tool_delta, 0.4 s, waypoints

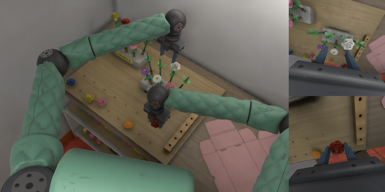R 53 1104 606, 0 100 -2, 78 -1 -63, 43. L 108 933 853, -6 100 0, 78 5 -62, 55. Base. Camera 2017, 0 83 56, 100 0 0

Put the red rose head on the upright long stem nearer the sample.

R601437410497499500496 L450361510498501500500 B500500500
